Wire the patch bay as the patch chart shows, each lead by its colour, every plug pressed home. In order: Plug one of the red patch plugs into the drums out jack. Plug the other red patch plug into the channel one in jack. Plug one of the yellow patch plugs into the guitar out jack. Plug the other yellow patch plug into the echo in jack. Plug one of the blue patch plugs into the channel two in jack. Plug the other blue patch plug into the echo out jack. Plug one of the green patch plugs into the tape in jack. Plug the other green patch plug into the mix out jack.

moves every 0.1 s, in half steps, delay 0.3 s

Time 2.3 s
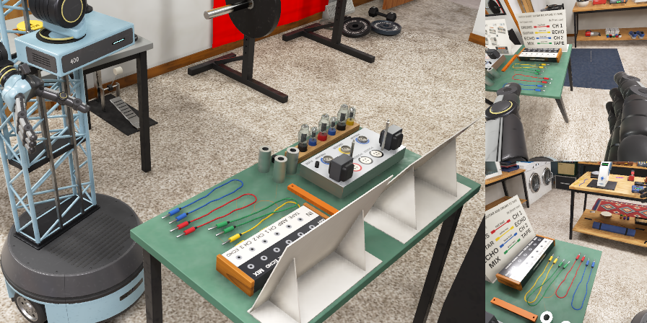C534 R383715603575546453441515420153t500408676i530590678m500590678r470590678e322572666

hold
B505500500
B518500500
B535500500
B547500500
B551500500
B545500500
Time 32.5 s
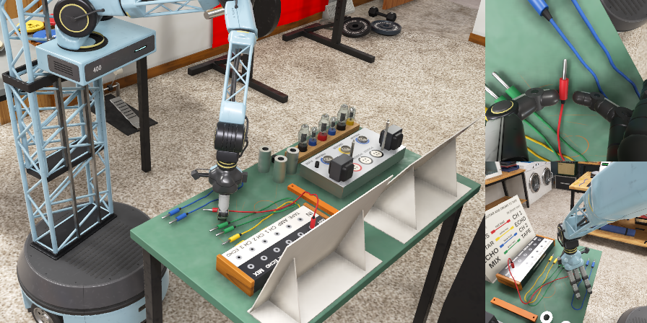C534 R497798619495600505497495600018t500478657i530624657m500519660r470625657e499649699

Rm500495500
Rt500500501i500499500m500496498
Rt500507497i500495504m500486492r500496503
Rt500513493i500493506m500478485r500493506
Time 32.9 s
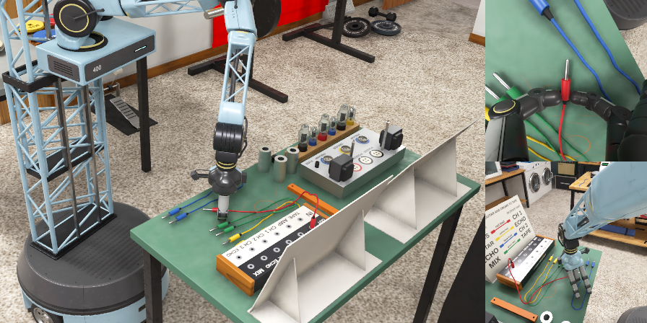C534 R497798619496600505497495600010t500481656i530624657m500515660r470625657e499649698

Rt500515492i500492506m500476484r500492507
Rt500516492i500492506m500476484r500492506
Ri500492506m500476485r500492506
Ri500492505m500475484r500492506
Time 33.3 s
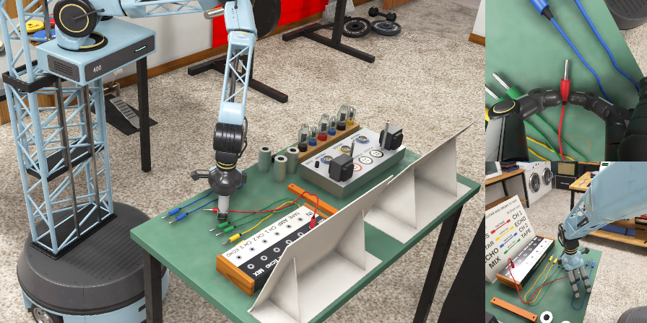C534 R497798619496600505497495600007t500482655i530620661m500512658r470620661e499649698

Ri500492505r500492505
Rt500516492i500492505r500492505
Ri500492505m500474483r500492505
R500506500i500492505r500492505
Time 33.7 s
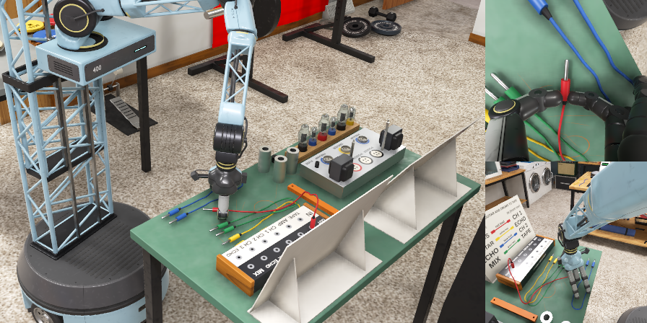C534 R497798619496600506497494600006t500483655i530613666m500511658r470615665e499649698

R499500497
R501492496i500492505r500492505
R501484496t500517491i500492505r500492505
R502472497i500492505m500473482r500492505e499488519
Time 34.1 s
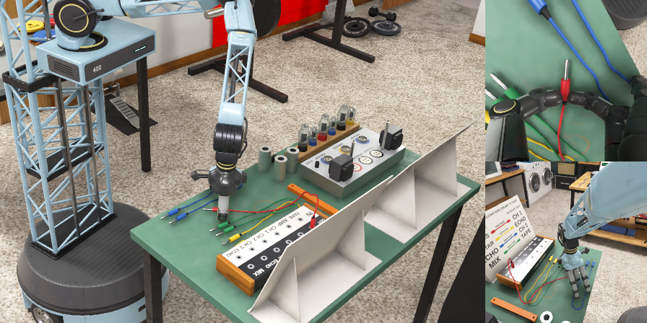C534 R497798619496600507497493600006t500483656i530610668m500511659r470612667e499649698

R503452495i500491504r500492504
R511436488498500499500
R519426474498502492500i500495503r500495502
R529428464498504482500r500495502
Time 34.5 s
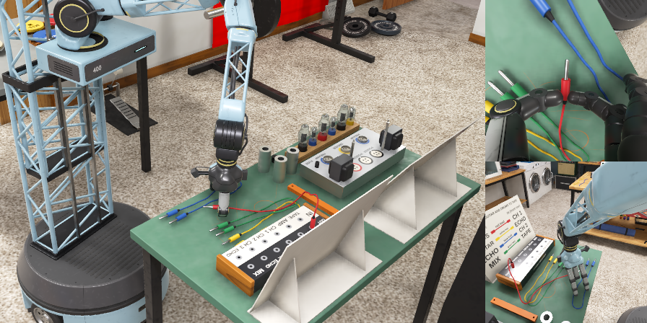C534 R497794619496600506497494600005t500483657i530601673m500511659r470603673e499647699

R530434458495506471500
R533442454497506462500
R535450454494508458500
R539456452494508458500
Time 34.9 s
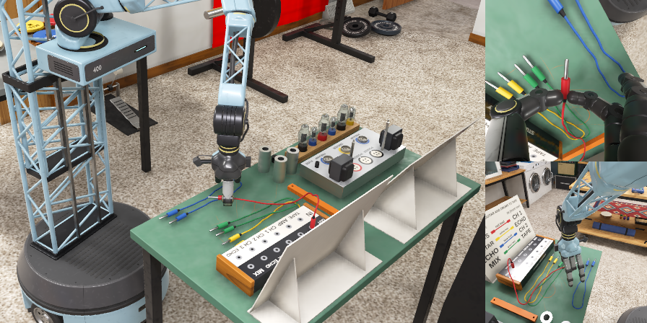C534 R502780613504600504499496600005t500483657i530596676m500511660r470596675e496637699

R541460453494508458500e468462443
R543462449495506456500e473476443
R544466448494506455500
R547470447493508457500
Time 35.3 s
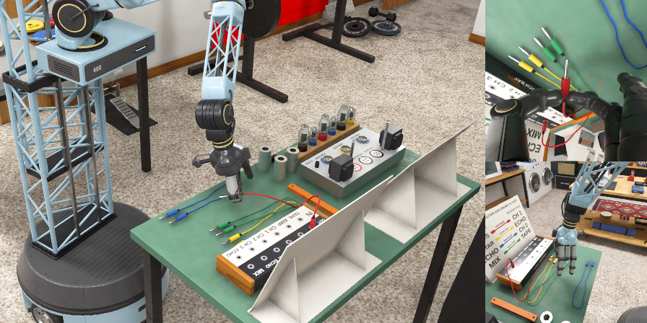C534 R510770604531595500503499600005t500483657i530595677m500511660r470595676e489624688

R550474447493508457500
R551480448495508456500
R554488447495506456500
R556494448494508455500e500548445
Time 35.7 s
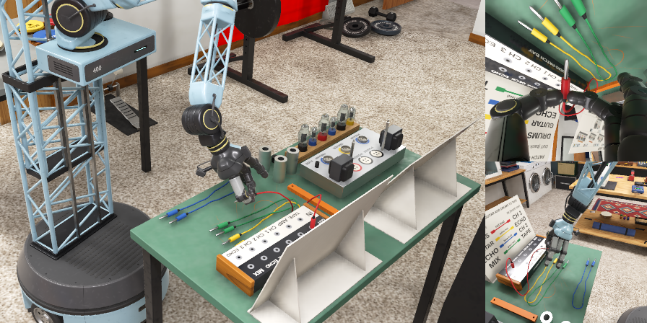C534 R520763594557582494508501600005t500483657i530595677m500511660r470595676e484621677

R558502452493508457500
R558514457493508457500
R555526464493506457500
R543534476495506463500
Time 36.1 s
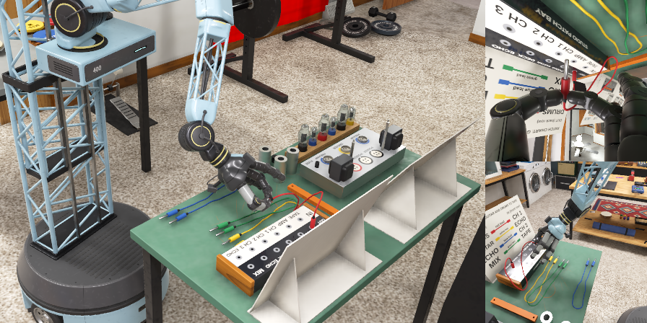C534 R531760583577562489514501599005t500483657i530595677m500511660r470595676e483626666

R525524491496504478500
hold
hold
R500502500501500498500
